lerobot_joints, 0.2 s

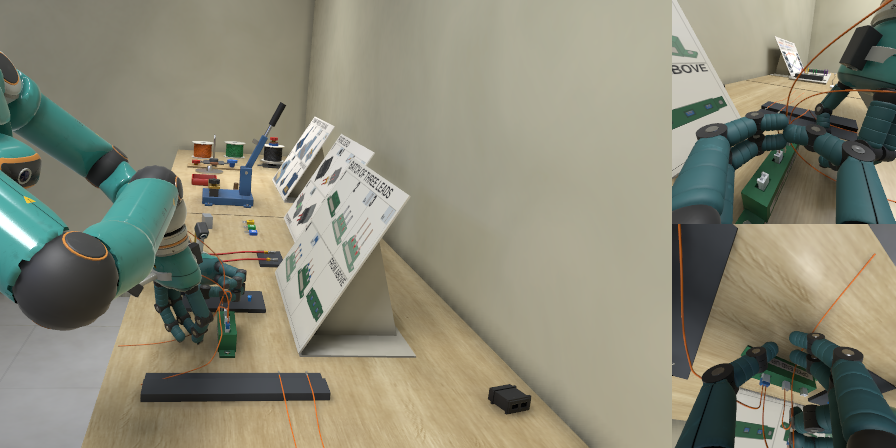R joints 65 42 -59 119 51 -87 -46, 419 -45 31, 24 18 -95, -62 79 -1, 11, tips 0 -15 145, 12 14 147, -12 14 147. L joints 50 53 -66 103 35 15 107, 470 -1 78, 39 -92 -5, -92 -39 1, 0, tips 0 8 129, 12 -5 130, -12 -4 131. Torso joints 451. Base. Camera 421 -1020 435, 21 95 -22, 98 -19 9
{"right_j1.pos": 65.2, "right_j2.pos": 41.6, "right_j3.pos": -58.7, "right_j4.pos": 119.1, "right_j5.pos": 51.1, "right_j6.pos": -87.1, "right_j7.pos": -45.8, "right_grip.pos": 9, "right_thumb_x.pos": 0.0, "right_thumb_y.pos": -14.8, "right_thumb_z.pos": 145.0, "right_index_x.pos": 11.5, "right_index_y.pos": 13.8, "right_index_z.pos": 146.8, "right_middle_x.pos": -11.5, "right_middle_y.pos": 13.5, "right_middle_z.pos": 146.6, "left_j1.pos": 50.0, "left_j2.pos": 52.8, "left_j3.pos": -66.1, "left_j4.pos": 102.9, "left_j5.pos": 35.5, "left_j6.pos": 15.5, "left_j7.pos": 107.2, "left_grip.pos": 0, "left_thumb_x.pos": 0.0, "left_thumb_y.pos": 7.7, "left_thumb_z.pos": 129.1, "left_index_x.pos": 11.5, "left_index_y.pos": -4.6, "left_index_z.pos": 130.3, "left_middle_x.pos": -11.5, "left_middle_y.pos": -4.3, "left_middle_z.pos": 130.6, "t1.pos": 450.7, "forward.pos": 0.0, "left.pos": 0.0, "turn_left.pos": 0.0}

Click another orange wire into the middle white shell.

{"right_j1.pos": 65.2, "right_j2.pos": 41.6, "right_j3.pos": -58.7, "right_j4.pos": 119.0, "right_j5.pos": 51.1, "right_j6.pos": -87.1, "right_j7.pos": -45.8, "right_grip.pos": 9, "right_thumb_x.pos": 0.0, "right_thumb_y.pos": -14.8, "right_thumb_z.pos": 145.0, "right_index_x.pos": 11.5, "right_index_y.pos": 13.7, "right_index_z.pos": 146.8, "right_middle_x.pos": -11.5, "right_middle_y.pos": 12.9, "right_middle_z.pos": 146.9, "left_j1.pos": 50.0, "left_j2.pos": 52.8, "left_j3.pos": -66.1, "left_j4.pos": 103.0, "left_j5.pos": 35.4, "left_j6.pos": 15.4, "left_j7.pos": 107.2, "left_grip.pos": 0, "left_thumb_x.pos": 0.0, "left_thumb_y.pos": 5.4, "left_thumb_z.pos": 127.9, "left_index_x.pos": 11.5, "left_index_y.pos": -2.9, "left_index_z.pos": 129.4, "left_middle_x.pos": -11.5, "left_middle_y.pos": -2.1, "left_middle_z.pos": 129.3, "t1.pos": 450.7, "forward.pos": 0.0, "left.pos": 0.1, "turn_left.pos": 0.0}
